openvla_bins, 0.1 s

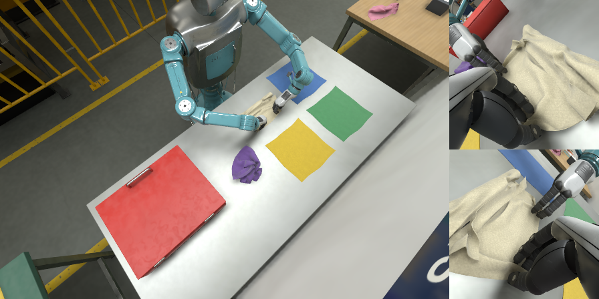R 180 -117 1151, 4 38 92, 79 -58 20, 13, tips 15 32 125, 22 62 126, 4 59 125. L 305 -230 1193, 4 39 92, 79 -58 21, 18, tips 15 -29 124, 21 -63 126, 4 -61 125. Base. Camera 1039, -4 -39 -92

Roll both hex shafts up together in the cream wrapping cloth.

128 128 128 128 128 128 9 128 129 128 127 132 128 128 127 128 127 129 128 128 128 128 22 128 127 128 128 130 128 128 129 128 128 128 128
